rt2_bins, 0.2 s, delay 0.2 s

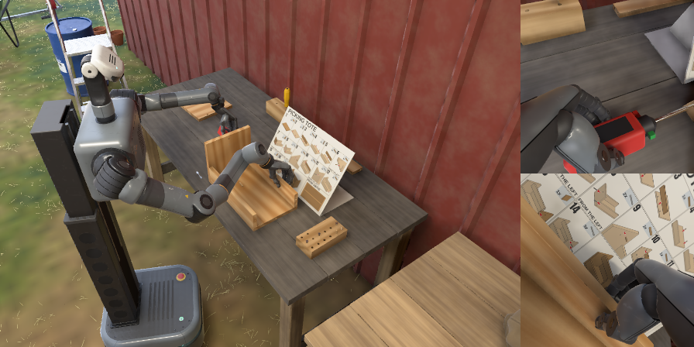R 649 83 856, 12 -24 -96, 90 44 0, 11, tips 16 33 123, 25 61 125, 6 61 124, -14 61 121. L 460 482 849, -17 -57 -80, -81 -37 44, 35, tips 18 -20 123, 26 -72 125, 6 -71 126, -15 -71 121. Base. Camera 384 -1204 2048, 10 75 -66, 99 -15 -1

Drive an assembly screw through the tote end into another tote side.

0 128 128 128 128 128 128 255 128 128 128 128 128 128 128 128 128 128 128 128 128 128 129 128 128 128 202 128 128 128 128 128 128 128 128 128 128 128 128 128 128 128
